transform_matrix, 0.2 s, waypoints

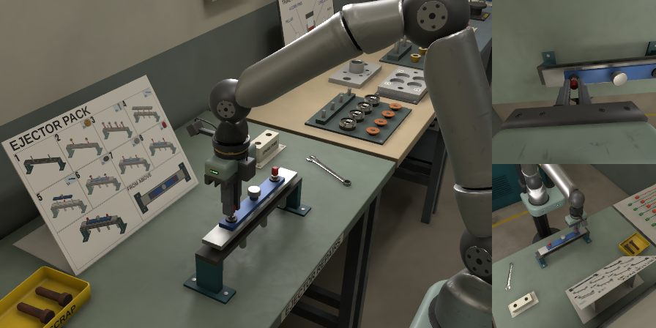R 515 46 152, 0 0 -100, 0 -100 0, 14. Camera 11 841 795, 44 -74 -50, -86 -52 1
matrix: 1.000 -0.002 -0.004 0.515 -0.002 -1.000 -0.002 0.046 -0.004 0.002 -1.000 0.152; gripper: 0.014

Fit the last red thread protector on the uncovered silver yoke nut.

matrix: 1.000 -0.002 -0.003 0.515 -0.002 -1.000 -0.003 0.046 -0.003 0.003 -1.000 0.147; gripper: 0.000
